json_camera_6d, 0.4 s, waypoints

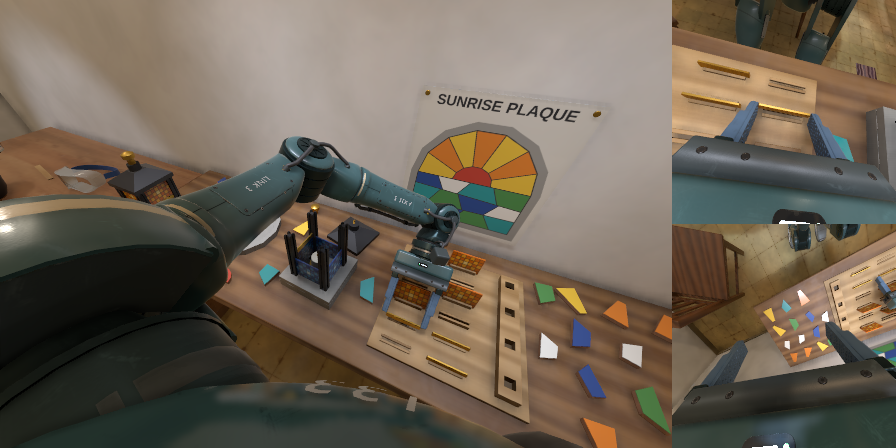R 452 100 81, 0 74 68, -78 -43 46, 110. L 142 184 528, -34 94 -1, -89 -32 32, 70. Base. Head 39 42. Camera 521, 0 -74 -67
{"right": {"position": [0.452, 0.100, 0.081], "rotation": [-0.630, 0.524, -0.573, -0.777, -0.425, 0.465], "gripper": 0.110}, "left": {"position": [0.142, 0.184, 0.528], "rotation": [-0.300, -0.113, -0.947, -0.892, -0.318, 0.320], "gripper": 0.070}, "base": [0.000, 0.000, 0.000], "head": [0.682, 0.741]}

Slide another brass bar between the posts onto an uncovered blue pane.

{"right": {"position": [0.452, 0.100, 0.081], "rotation": [-0.630, 0.524, -0.573, -0.777, -0.425, 0.465], "gripper": 0.110}, "left": {"position": [0.142, 0.181, 0.526], "rotation": [-0.301, -0.115, -0.947, -0.892, -0.318, 0.322], "gripper": 0.067}, "base": [0.000, 0.000, 0.000], "head": [0.681, 0.741]}
